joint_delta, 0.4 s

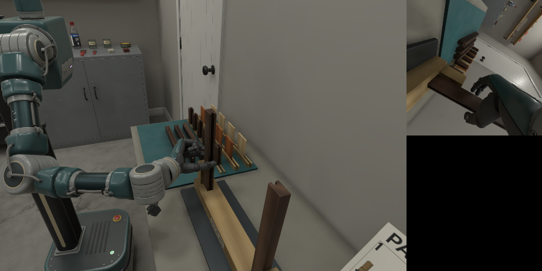R joints 3 41 21 81 115 -73 -162, 550 -386 161, 96 20 -18, -21 98 -1, 48, tips 15 15 125, 24 78 125, 6 78 126, -10 41 62, -22 40 56. Torso joints 745. Base. Camera 425 -944 571, 17 85 -51, 98 -19 1

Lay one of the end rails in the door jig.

R490501508509502499503501t500500500i500500500m500500500r500500503l500500503 B500500500
